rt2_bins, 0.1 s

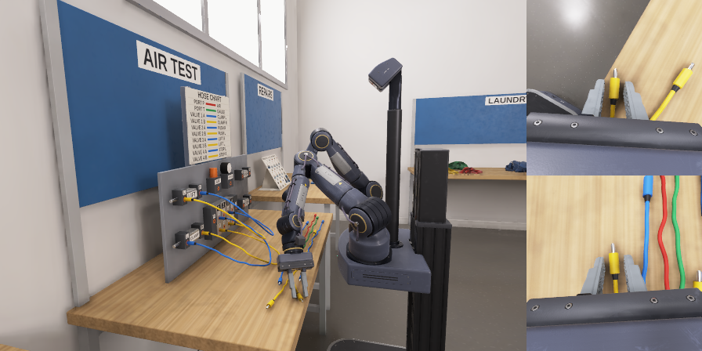R 419 -258 17, 5 -57 -82, -100 -8 0, 26. L 269 407 17, -24 52 -82, 90 43 0, 26. Base. Camera 98 1299 511, 30 -95 -14, -96 -29 -3

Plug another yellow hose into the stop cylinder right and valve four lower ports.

0 128 128 128 128 128 127 195 128 128 128 128 128 128 195 128 128 128
